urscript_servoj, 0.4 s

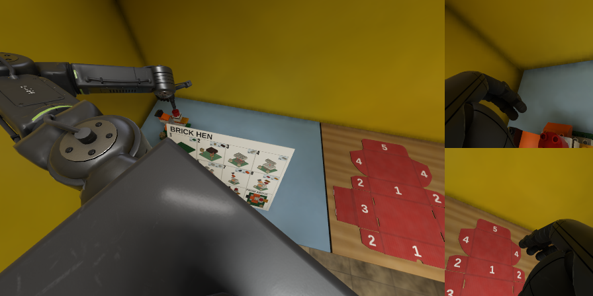R joints -3 115 17 120 -85 58 -140, 461 -332 1290, 0 0 -100, 100 0 0, 81, tips 13 -10 103, 18 89 104, 3 90 105, -11 90 102, -24 88 86. L joints 86 103 -110 124 38 -76 106, 329 523 1034, 0 0 -100, -32 -95 0, 43, tips 13 -11 105, 20 -67 105, 6 -66 105, -9 -34 55, -18 -33 50. Torso joints 867. Base. Head 40 61. Camera 101 43 1519, 36 31 -88, 65 -76 0
servoj([-0.0583, 2.0062, 0.2903, 2.0869, -1.4849, 1.0167, -2.4355]) # right
rq_move(0) # right
set_thumb([0.013, -0.010, 0.103]) # right
set_index([0.018, 0.089, 0.104]) # right
set_middle([0.003, 0.090, 0.105]) # right
set_ring([-0.011, 0.090, 0.102]) # right
set_little([-0.024, 0.088, 0.086]) # right
servoj([1.4932, 1.8005, -1.9230, 2.1658, 0.6718, -1.3310, 1.8553]) # left
rq_move(120) # left
set_thumb([0.013, -0.011, 0.105]) # left
set_index([0.020, -0.067, 0.105]) # left
set_middle([0.006, -0.066, 0.105]) # left
set_ring([-0.009, -0.034, 0.055]) # left
set_little([-0.018, -0.033, 0.050]) # left
set_torso([0.867])
set_base([0.000, 0.000, 0.0000])
set_head([0.7054, 1.0695])

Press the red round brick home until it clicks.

servoj([1.5217, 1.8267, -1.8099, 2.2241, 0.7403, -1.3086, 1.6100]) # left
rq_move(0) # left
set_thumb([0.013, 0.010, 0.104]) # left
set_index([0.020, -0.086, 0.105]) # left
set_middle([0.006, -0.089, 0.105]) # left
set_head([0.7038, 1.0693])
